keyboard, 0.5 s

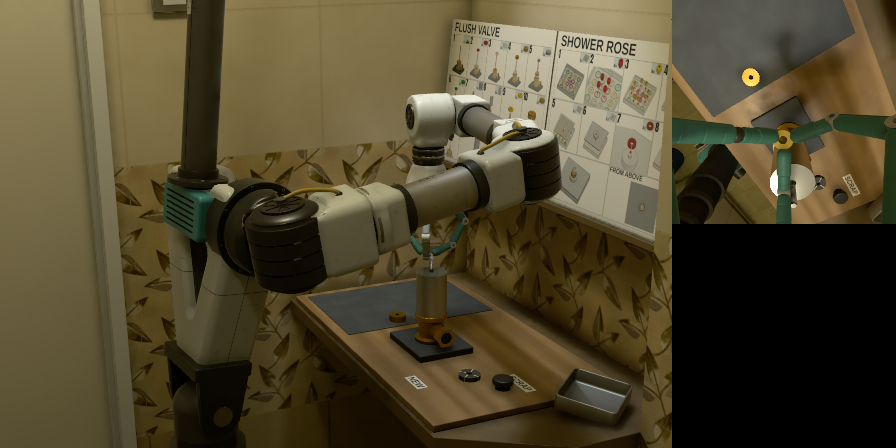R 163 579 1718, 0 100 1, 79 0 -62, 15, tips 0 -13 166, 12 7 166, -13 7 167. Camera 727, -1 27 96, 100 2 0

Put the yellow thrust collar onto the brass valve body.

> d1 r20 s50 x15
